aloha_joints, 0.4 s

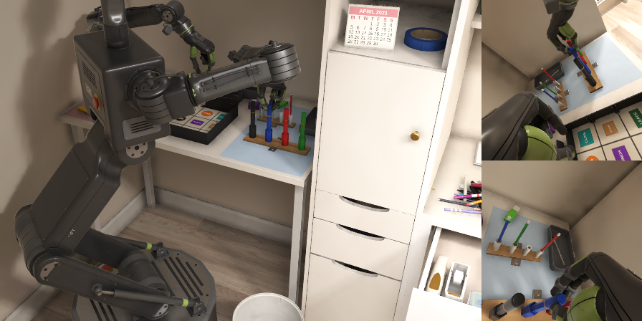R joints 107 23 -113 110 -120 66 -88, 491 -33 141, -1 -1 -100, 100 9 -1, 6, tips 15 35 124, 24 56 125, 6 56 125, -10 42 56, -22 42 51. L joints 56 75 -45 132 86 -67 9, 376 222 193, 0 -1 -100, -71 70 -1, 7, tips 15 -31 125, 15 -63 125, 6 -43 75, -10 -40 66, -22 -39 60. Torso joints 351. Base. Camera -402 -1419 1006, 41 73 -55, 87 -49 0
[0.969, 1.313, -0.784, 2.300, 1.501, -1.171, 0.163, 0.08, 0.015, -0.031, 0.125, 0.015, -0.063, 0.125, 0.006, -0.043, 0.075, -0.010, -0.040, 0.066, -0.022, -0.039, 0.060, 1.863, 0.401, -1.980, 1.913, -2.093, 1.159, -1.537, 0.06, 0.015, 0.035, 0.124, 0.024, 0.056, 0.125, 0.006, 0.056, 0.125, -0.010, 0.042, 0.056, -0.022, 0.042, 0.051, 0.351, 0.000, 0.000, 0.000]

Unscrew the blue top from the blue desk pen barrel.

[0.967, 1.316, -0.784, 2.299, 1.503, -1.168, 0.160, 0.08, 0.014, -0.031, 0.125, 0.015, -0.064, 0.125, 0.006, -0.043, 0.075, -0.010, -0.040, 0.067, -0.021, -0.039, 0.059, 1.857, 0.526, -1.995, 1.905, -2.021, 0.832, -2.046, 0.00, 0.016, 0.051, 0.118, 0.022, 0.049, 0.122, 0.005, 0.051, 0.122, -0.010, 0.042, 0.056, -0.022, 0.041, 0.051, 0.351, 0.000, 0.000, 0.000]
